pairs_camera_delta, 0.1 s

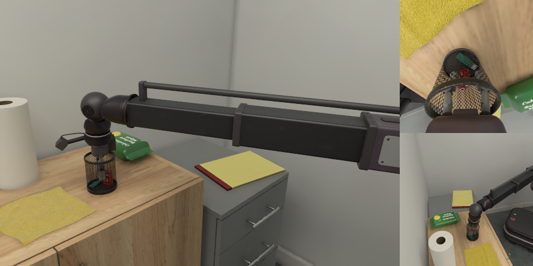R -274 108 906, -7 90 44, -38 -43 82, 32. Camera 601, 3 -93 -36

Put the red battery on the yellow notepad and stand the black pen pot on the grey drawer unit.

position x=+2 y=+0 z=+1 rotation rx=-0.3 ry=+8.9 rz=+3.4
